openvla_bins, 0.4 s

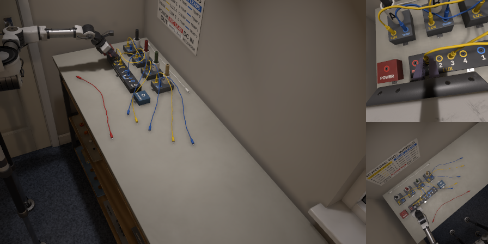R -398 -396 1987, 47 36 81, 51 64 -58, 11. Base. Camera 2047, 10 -72 -69

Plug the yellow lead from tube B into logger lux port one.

127 135 135 128 128 128 1 128 128 128
